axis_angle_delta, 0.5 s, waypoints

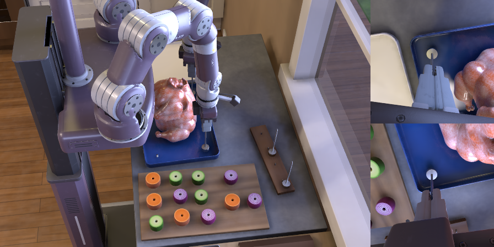R 320 16 931, 0 -1 -100, 0 100 -1, 4. L 308 284 925, 2 -1 -100, -29 -96 0, 4. Base. Camera 120 -1040 2195, 8 65 -76, 99 -12 0

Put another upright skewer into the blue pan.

right position: 0.0 0.0 -0.2; rotation: 0.01 0.00 -1.00 44.1; gripper: 0.0
left position: 0.0 0.0 -0.1; rotation: 0.02 0.00 -1.00 44.0; gripper: 0.0
base: 0.0 0.0 0.0
